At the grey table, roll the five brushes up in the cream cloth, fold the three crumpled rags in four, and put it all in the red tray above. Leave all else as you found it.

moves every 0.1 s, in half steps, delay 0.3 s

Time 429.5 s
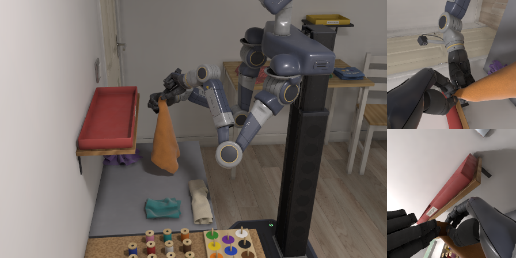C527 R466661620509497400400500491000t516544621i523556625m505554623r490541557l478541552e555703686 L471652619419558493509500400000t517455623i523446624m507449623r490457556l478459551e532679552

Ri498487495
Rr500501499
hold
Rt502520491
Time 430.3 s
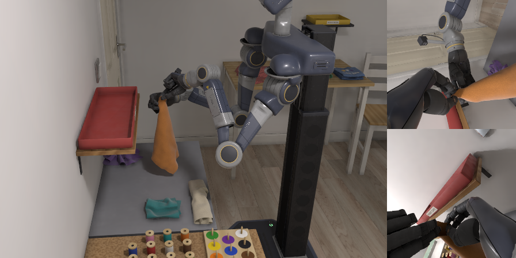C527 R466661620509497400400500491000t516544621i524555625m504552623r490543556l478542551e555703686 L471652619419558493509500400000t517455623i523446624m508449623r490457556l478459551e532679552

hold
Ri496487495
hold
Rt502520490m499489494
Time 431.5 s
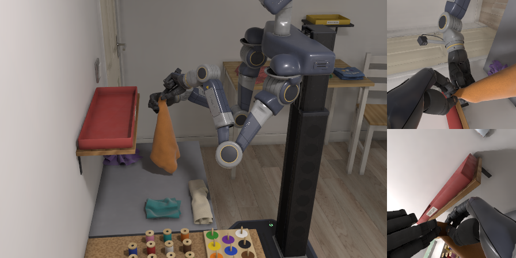C527 R466661620509497400400500491000t515544622i523556625m505552624r490543556l478542551e555703686 L471652619419558493509500400000t517455623i523446624m507449623r490457556l478459551e532679552

hold
hold
hold
hold
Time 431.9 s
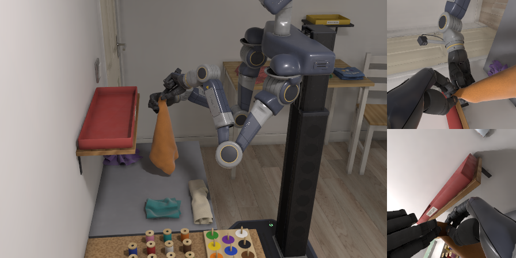C527 R466661620509497400400500491000t515544622i523556625m505552624r490543556l478542551e555703686 L471652619419558493509500400000t517455623i523446624m507449623r490457556l478459551e532679552

hold
hold
hold
hold
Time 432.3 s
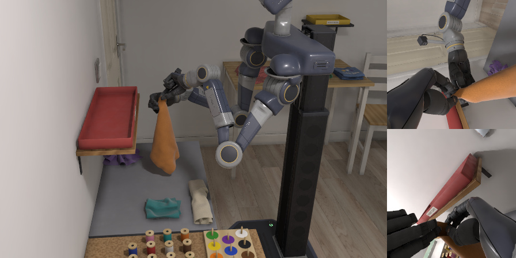C527 R466661620509497400400500491000t515544622i523556625m505552624r490543556l478542551e555703686 L471652619419558493509500400000t517455623i523446624m507449623r490457556l478459551e532679552

hold
hold
hold
hold
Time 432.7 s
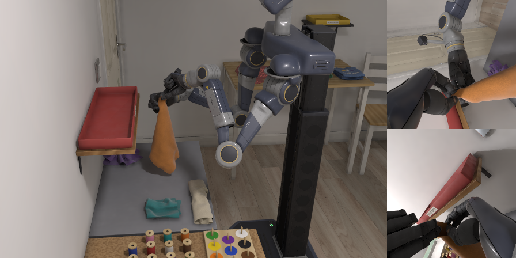C527 R466661620509497400400500491000t515544622i523556625m505552624r490543556l478542551e555703686 L471652619419558493509500400000t517455623i523446624m507449623r490457556l478459551e532679552

hold
hold
hold
hold
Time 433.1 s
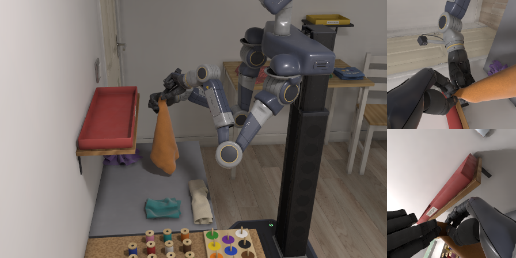C527 R466661620509497400400500491000t515544622i523556625m505552624r490543556l478542551e555703686 L471652619419558493509500400000t517455623i523446624m507449623r490457556l478459551e532679552

hold
hold
hold
hold
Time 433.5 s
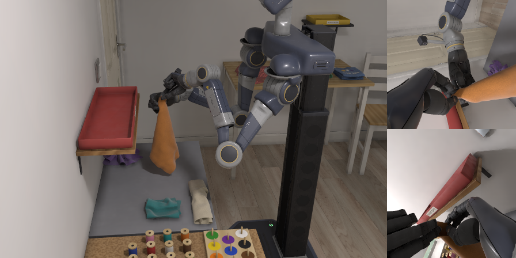C527 R466661620509497400400500491000t515544622i523556625m505552624r490543556l478542551e555703686 L471652619419558493509500400000t517455623i523446624m507449623r490457556l478459551e532679552

hold
hold
hold
Lt502479490m498508496
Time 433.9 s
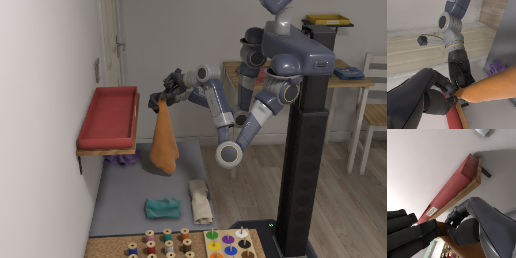C527 R466661620509497400400500491000t515544622i523556625m505552624r490543556l478542551e555703686 L471652619419558493509500400000t517455623i523446624m507449623r490457556l478459551e532679552

Lt501487495i499506498m498504498r500501502l500500501
Lt499501500i500500499m499498501r500502507l501501503
Lt499508502i500497501m500494502r500502506l500502505
Lt499509502i500497501m501494502
R502498502m500490495 Lt499508501i500497501m500496501r500500502
Lt499506500i500496500m500496500r500500502l500500502
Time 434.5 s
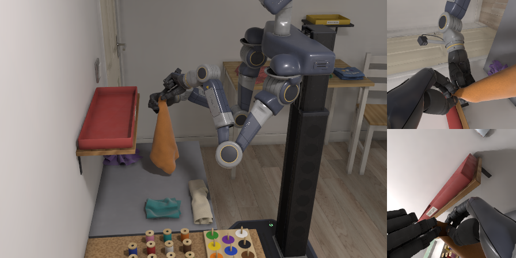C527 R466661620509497400400500491000t515544622i523556625m505552624r490543556l478542551e555703686 L471652619419558493509500400000t516457623i524445625m506447625r490459560l479459553e532679552

Lt500503500r500500502
Li500498500r500500502l501500502
Lr500500502
Lt500503500i500497500m500497500l501500502
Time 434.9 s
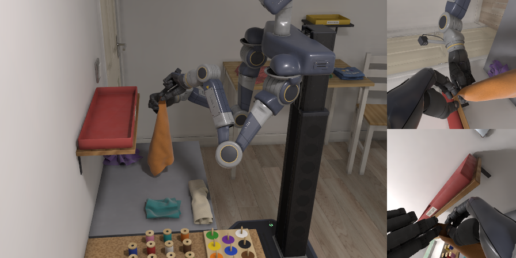C527 R466661620509497400400500491000t515545622i523554625m505551624r490543556l478542551e555703686 L471652619419558493509500400011t515466625i523441625m506441626r490460564l478461557e531679552

L506496500
L510492498t500503500i500497500m500497500
L514486494
L518480490t500502500i500498500m500498500
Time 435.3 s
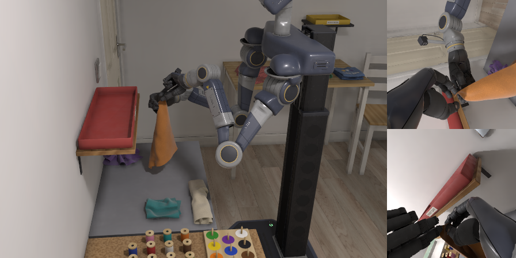C527 R466661620509497400400500491000t515545622i523554625m505551624r490543556l478542551e555703686 L471652619419558493509500400015t515468625i523438625m506438625r490460566l479461559e531679552

R502498502 L522480488502498498500
R504498506 L522486486504494496500t500502500i500498500m500498500
R506496512 L520494484506488494500
R506496518 L516502482510484490500t500502500m500498500
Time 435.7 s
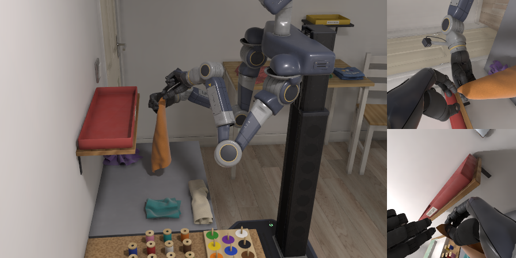C527 R466661620509497400400500491000t515545622i523554625m505551624r490543556l478542551e555703686 L474649617419558493509500400020t515471625i523435625m506435625r490460566l479461560e531677552

R506496522 L514508478512482486500i500499500m500499500e510506494
R508494522 L514512476514480486500t500502500i500498500m500499500
R508494522 L514514476514480486500m500499500
R508494524 L514514476514478484500m500498500
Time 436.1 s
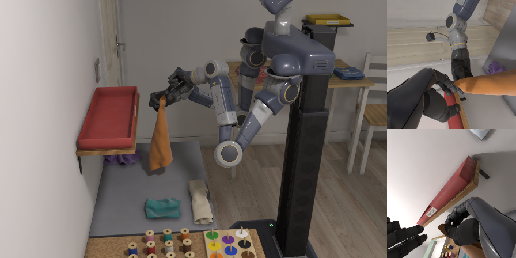C527 R467661623509496400400500491000t515545622i523554625m505551624r490543556l478542551e556703686 L478648613423563489519506402024t515473625i523434625m506433625r490460566l479461560e531677551

R508496524 L514514476514478484500
R508496524 L512516478514480486500t501502500i500499500
R508494522 L510516480514482486500m500499500
R506494520 L510516482516482484500i500499500
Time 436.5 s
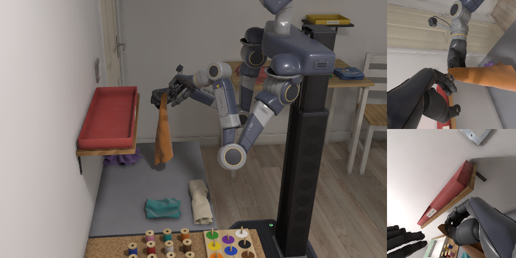C527 R468659628509496400400500491000t515545622i523554625m505551624r490543556l478542551e557703687 L481652608433573485535513407027t514474625i523432625m506432625r490460566l479461560e534679551

R506494518 L506516486518486482500i500499500
R506494516502498500500 L504518490520488480500m500499500
R504494514 L500518492522490480500
R504494512 L500520496522492482500t500501500i500499500
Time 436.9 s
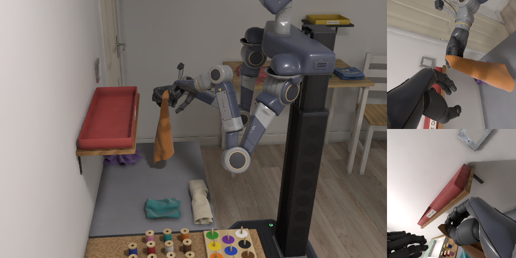C527 R469659633509497400400500491000t515545622i523554625m505551624r490543556l478542551e558703687 L484656603444582486549519415030t515476625i524431625m506431625r490460566l479461560e537683552

R506496512502500502500 L500520496522492482500
R506496512 L500518496520492484500
L500508498512496490500
L502502500
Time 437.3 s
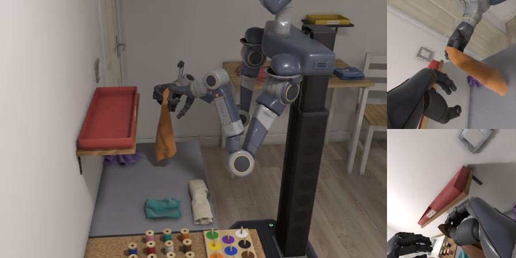C527 R470658636509498400400500491000t515545622i523554625m505551624r490543556l478542551e557703688 L484662602459591499559526424032t515476625i524430626m506430626r490460566l479461560e542688554

hold
hold
hold
hold
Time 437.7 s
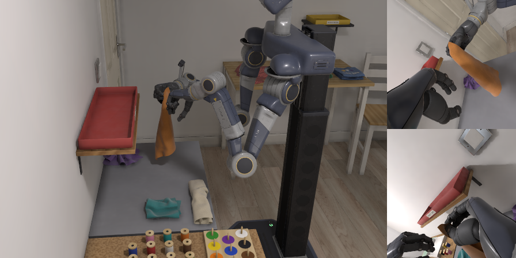C527 R470657637509498400400500491000t515545622i523554625m505551624r490543556l478542551e557703688 L484663602463593503562527426032t515477625i524430626m506430626r490460566l479461560e543689555

L502498502
hold
hold
R502498502 L502500500502498500500
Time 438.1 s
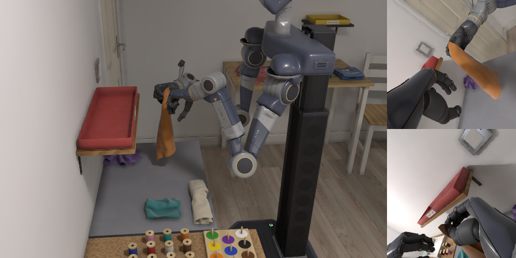C527 R470657637509498400400500491000t515545622i523554625m505551624r490543556l478542551e557703688 L484663602463593503562527426032t515477625i524430626m506430626r490460566l479461560e543689555

R504496506 L502508498510496492500
R506494512502502500500 L500516496518494484500t500501500i500499500m500499500
R506494514 L500520496524492482500
R504496514502500500500 L500522496524492482500
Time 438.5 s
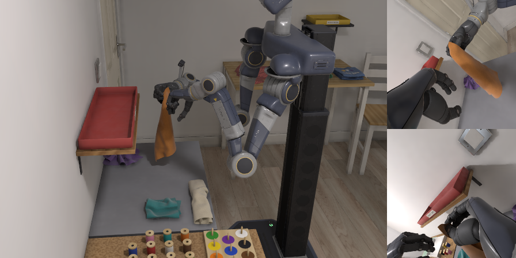C527 R470657637510498400400500490000t515545622i523554625m505551624r490543556l478542551e557703688 L484663602464593504563528427032t515477625i524430626m506430626r490460566l479461560e543689555

R504494512 L500522494524492480500
R506494512 L498522494524492480500t500501500m500499500
R506494512502500500500 L500522496524492482500
R506494514 L500522496522490482500t500501500i500499500
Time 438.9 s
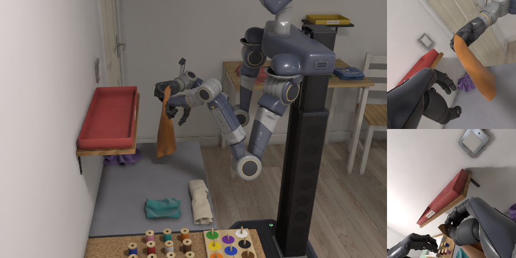C527 R471656640509500400400500491000t515545622i523554625m505551624r490543556l478542551e556703688 L484669602478595521572530437034t515477625i524429626m506429626r490460566l479461560e549693558

R506494514502500500500 L500522494522490480500
R506494514 L500522496524492480500t500501500
R504494514 L500522496524492482500
R504494512502500502500 L500524494524492482500t500501500i500499500m500499500
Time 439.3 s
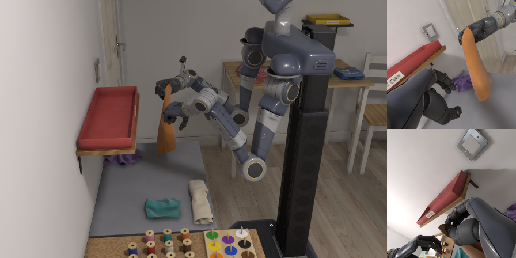C527 R472656643509501400400500491000t515545622i523554625m505551624r490543556l478542551e556703688 L484673601488593535579530447035t515478625i524428626m507428626r490460566l479461560e553696561

R506494512 L500524494524492480500
R506494514502500500500 L500524494522492480500t500501500
R504496512 L500526498522492482500
R504496510 L500528500522490484500
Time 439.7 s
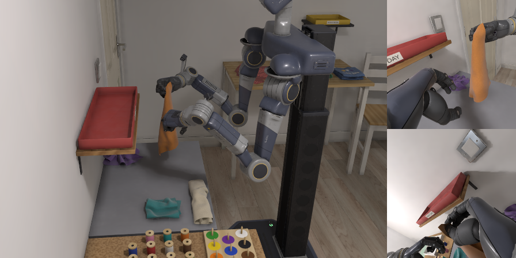C527 R472655645509502400400500491000t515545622i523554625m505551624r490543556l478542551e555703688 L484678601499586552586527457036t515479625i524427626m507427626r490460566l479461560e557698564

L500532502522488488500
R504496504 L500538506520488490500
L500542510518486492500
R502498502502500500500 L500544512518486492500
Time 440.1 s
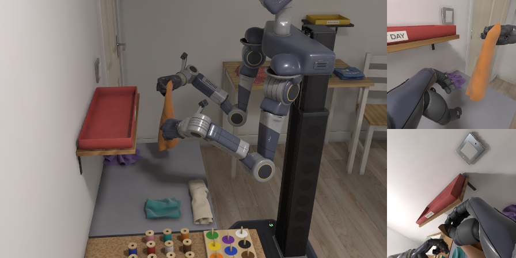C527 R473654648509503400400500491000t515545622i523554625m505551624r490543556l478542551e554703689 L483685601505573568593521469037t515479625i524427626m507427626r490460566l479461560e564701569

L500544512518486492500
R502500500 L500544512518486494500
L500544512518484494500
L500544512518484494500
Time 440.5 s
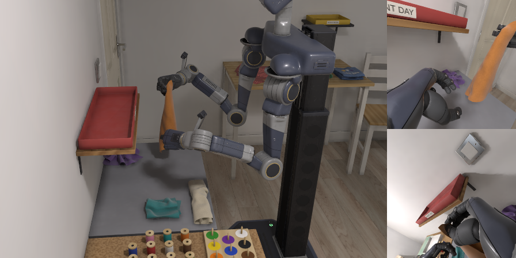C527 R473654648509504400400500491000t515545622i523554625m505551624r490543556l478542551e554703689 L483693603503564577596519481038t515479625i524427626m507427626r490460566l479461560e570703575

L500544512518486494500
L500542510518486494500
L502526506512490496500
hold
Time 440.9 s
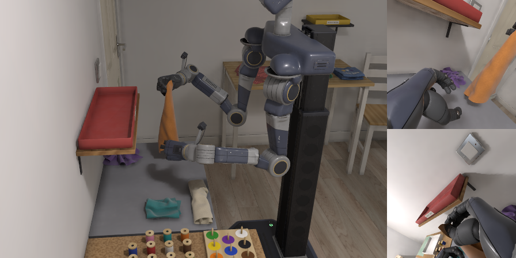C527 R473654648509504400400500491000t515545622i523554625m505551624r490543556l478542551e554703689 L482702606496552585598516494038t515479625i524427626m507427626r490460566l479461560e579704582

L502500500
hold
hold
hold
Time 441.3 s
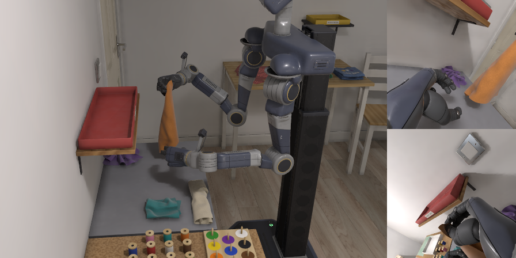C527 R473654648509504400400500491000t515545622i523554625m505551624r490543556l478542551e554703689 L482707607493546588599514501038t515479625i524427626m507427626r490460566l479461560e583704586

hold
hold
hold
hold
